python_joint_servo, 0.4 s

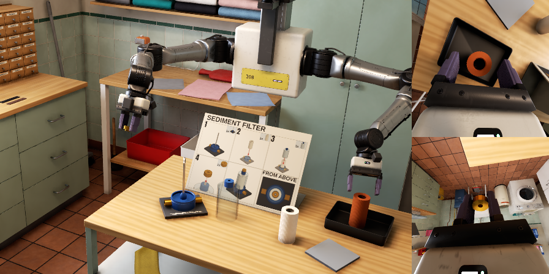R joints 91 31 -89 59 -103 71 -150, 752 -280 291, 42 -2 -91, 1 100 -2, 29. L joints 96 75 -122 103 -127 41 59, 532 490 140, 56 9 -82, 16 -99 0, 78. Torso joints 531. Base. Camera 2103 528 911, -86 -34 -38, -38 92 5
right.servo_j([1.592, 0.541, -1.550, 1.028, -1.804, 1.236, -2.613])
right.gripper.move(0.029)
left.servo_j([1.683, 1.307, -2.135, 1.803, -2.224, 0.708, 1.030])
left.gripper.move(0.078)
torso.move(0.531)
base.move(0.000, 0.000, 0.000)

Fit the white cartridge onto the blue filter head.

right.servo_j([1.592, 0.540, -1.550, 1.027, -1.804, 1.236, -2.614])
right.gripper.move(0.017)
left.servo_j([1.753, 1.311, -2.073, 1.869, -2.125, 0.812, 0.932])
